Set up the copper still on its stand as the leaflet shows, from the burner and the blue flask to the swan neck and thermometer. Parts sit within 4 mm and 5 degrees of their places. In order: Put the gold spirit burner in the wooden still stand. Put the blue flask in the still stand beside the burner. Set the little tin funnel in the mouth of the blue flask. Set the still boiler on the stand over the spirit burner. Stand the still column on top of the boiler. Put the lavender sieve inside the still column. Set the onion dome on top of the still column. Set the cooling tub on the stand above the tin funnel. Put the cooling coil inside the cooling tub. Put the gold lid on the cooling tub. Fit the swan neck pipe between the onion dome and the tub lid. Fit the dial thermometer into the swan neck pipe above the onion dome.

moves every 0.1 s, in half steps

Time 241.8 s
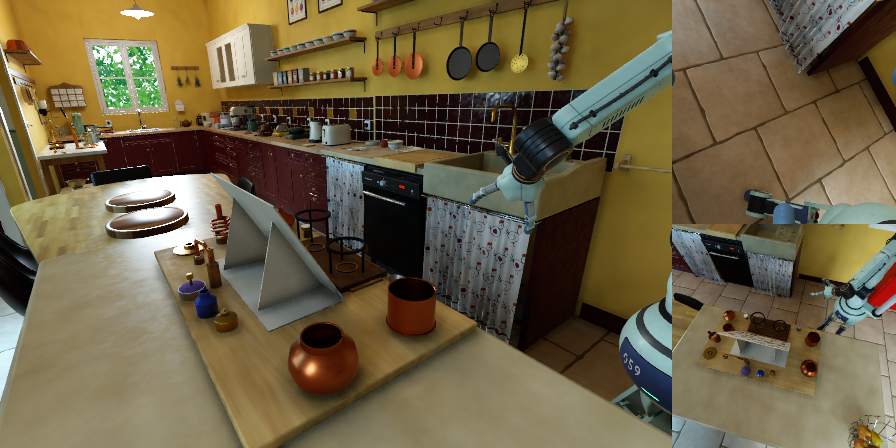C520 R602566464516564575597502477142t500418647i571541647m429541647e667481410

hold
R500494500
R500480500e500482500
R498462500e500462500
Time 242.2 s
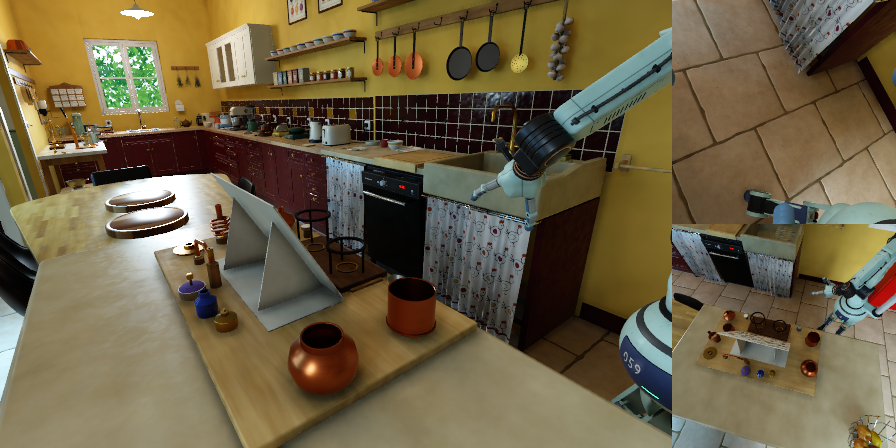C520 R603562464516564575597503476142t500418647i571541647m429541647e668480410

R496450501e500450500
R496450501500500500500e502450500
R500454500e500452500
R500458500e498452501
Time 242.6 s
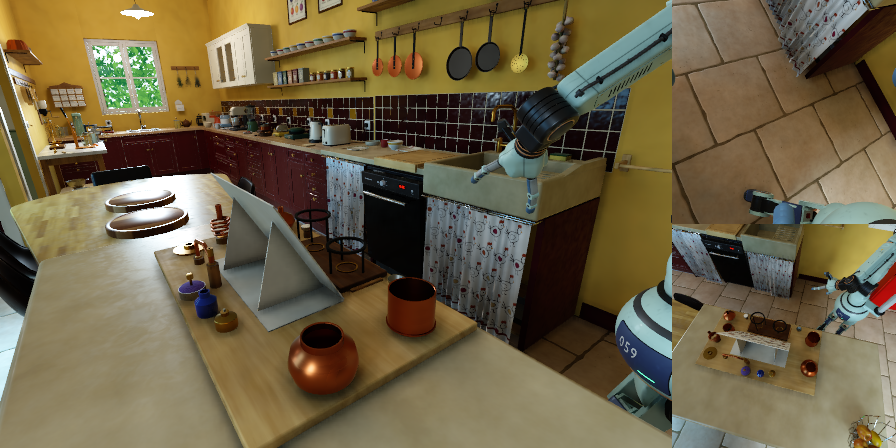C520 R602551464516564575597503477142t500418647i571541647m429541647e668469410

R500468500e492452500
R502484500e487460501
R502498499
hold
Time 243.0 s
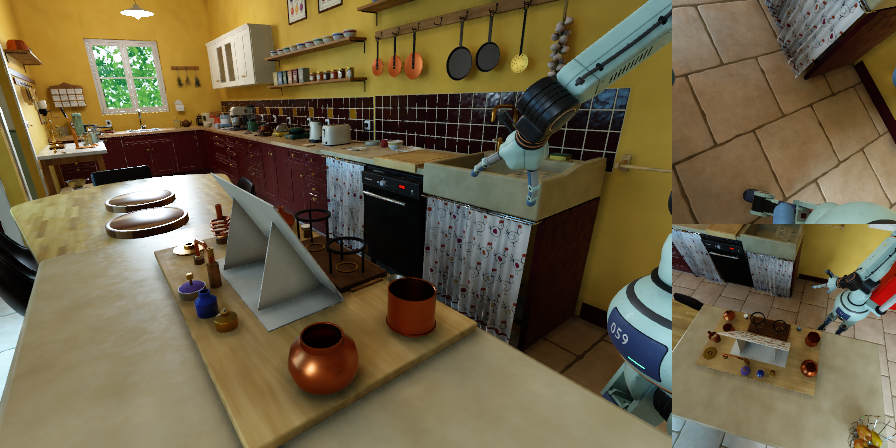C520 R602549464516564575597502477142t500418647i571541647m429541647e666461410

hold
hold
R498498501500500500500
R495500497500504498500
